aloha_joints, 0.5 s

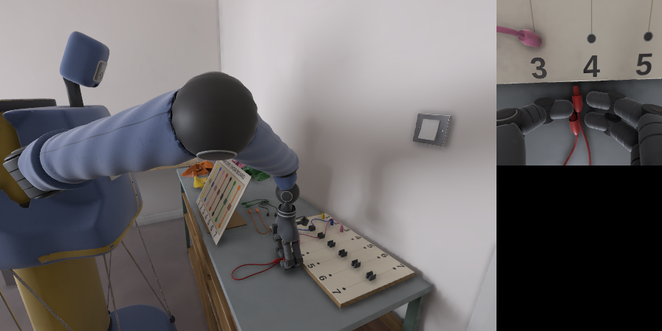R joints 111 37 -125 109 -64 9 -120, 734 -224 2, 0 0 -100, 16 -99 0, 15, tips 0 -19 158, 15 18 160, -15 18 160. Torso joints 563. Base. Camera 519 -889 566, 13 95 -29, 99 -14 -1
[1.946, 0.644, -2.182, 1.899, -1.123, 0.157, -2.101, 0.10, 0.000, -0.019, 0.158, 0.015, 0.018, 0.160, -0.015, 0.018, 0.160, 0.563, 0.000, 0.000, 0.000]

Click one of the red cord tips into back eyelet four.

[1.962, 0.648, -2.174, 1.906, -1.137, 0.171, -2.099, 0.01, 0.000, -0.014, 0.158, 0.015, 0.009, 0.160, -0.015, 0.009, 0.160, 0.563, 0.000, 0.000, 0.000]
